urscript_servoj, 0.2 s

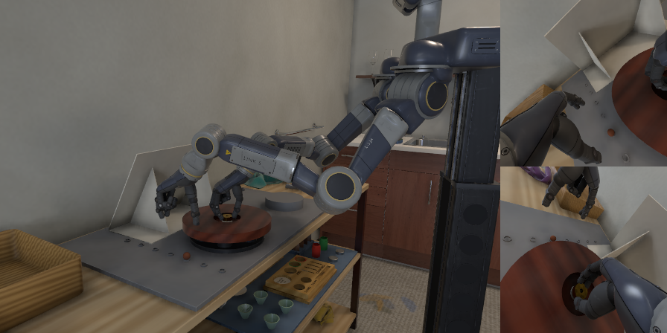R joints -9 50 -52 62 18 -65 33, 568 116 87, -1 0 -100, 92 40 -1, 24, tips 15 27 124, 24 66 125, 6 66 125, -10 43 56, -22 41 51. L joints 36 51 -38 64 42 -71 -21, 642 300 137, 0 0 -100, -95 32 0, 92, tips 15 7 124, 24 -101 126, 6 -101 125, -10 -40 66, -22 -39 60. Torso joints 650. Base. Camera 269 1131 455, 22 -96 -20, -97 -22 1
servoj([-0.1624, 0.8710, -0.8993, 1.0737, 0.3207, -1.1278, 0.5748]) # right
rq_move(193) # right
set_thumb([0.015, 0.027, 0.124]) # right
set_index([0.024, 0.066, 0.125]) # right
set_middle([0.006, 0.066, 0.125]) # right
set_ring([-0.010, 0.043, 0.056]) # right
set_little([-0.022, 0.041, 0.051]) # right
servoj([0.6327, 0.8870, -0.6545, 1.1122, 0.7388, -1.2400, -0.3647]) # left
rq_move(10) # left
set_thumb([0.015, 0.007, 0.124]) # left
set_index([0.024, -0.101, 0.126]) # left
set_middle([0.006, -0.101, 0.125]) # left
set_ring([-0.010, -0.040, 0.066]) # left
set_little([-0.022, -0.039, 0.060]) # left
set_torso([0.650])
set_base([0.000, 0.000, 0.0000])

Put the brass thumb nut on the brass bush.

servoj([-0.2935, 0.8913, -0.8552, 1.0064, 0.0922, -1.3017, 1.0205]) # right
rq_move(231) # right
set_thumb([0.016, 0.042, 0.120]) # right
set_index([0.023, 0.059, 0.123]) # right
set_middle([0.006, 0.059, 0.123]) # right
set_little([-0.022, 0.041, 0.052]) # right
rq_move(9) # left
set_index([0.024, -0.100, 0.126]) # left
set_ring([-0.010, -0.041, 0.066]) # left
set_little([-0.021, -0.039, 0.059]) # left
set_base([0.000, 0.000, 0.0001])
